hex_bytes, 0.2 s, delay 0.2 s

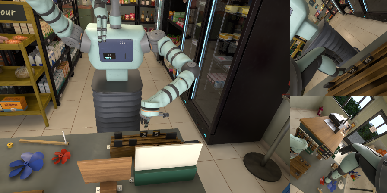R -141 161 657, 0 100 0, 14 0 -99, 81, tips 13 -10 103, 18 89 104, 3 90 105. L 31 600 691, -1 100 0, 26 0 -97, 20, tips 13 -23 104, 18 -55 106, 4 -55 105. Base. Camera 701, 3 53 85, 100 -5 0

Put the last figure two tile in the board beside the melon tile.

8008008008008008000008008008008008008008008008008077FC82A807806820C21800800800800800800800800800800800800
